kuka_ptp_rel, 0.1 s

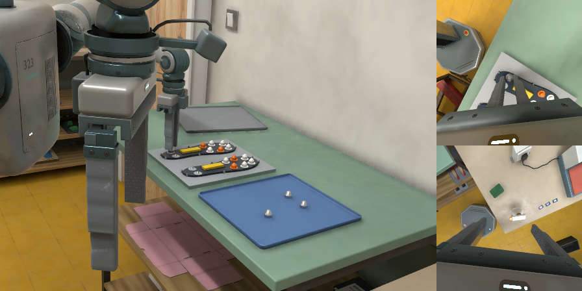R joints 4 125 3 122 -56 78 -152, 393 -455 321, 0 0 -100, 0 -100 0, 128. L joints 47 100 -69 133 -100 70 21, 321 503 45, 0 -1 -100, 26 97 -1, 23. Torso joints 721. Base. Camera 503 -921 595, -2 93 -36, 100 5 7

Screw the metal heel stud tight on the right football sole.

L: PTP_REL {A1 -0.09, A2 -0.05, A3 0.11, A4 0.02, A5 -0.08, A6 0.00, A7 11.87}
